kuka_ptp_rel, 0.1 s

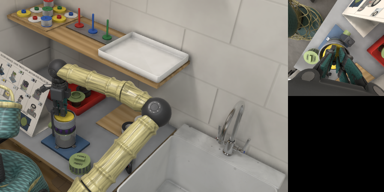R joints 125 26 86 113 -56 -89 -13, 536 57 203, 0 -1 -100, 99 15 0, 11. Torso joints 398. Base. Camera -576 -673 1261, 78 23 -58, 35 -93 10

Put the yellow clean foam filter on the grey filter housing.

PTP_REL {A1 -0.07, A2 0.00, A3 -0.10, A4 0.05, A5 -0.09, A6 0.10, A7 -0.01}
GRIP(10.4)
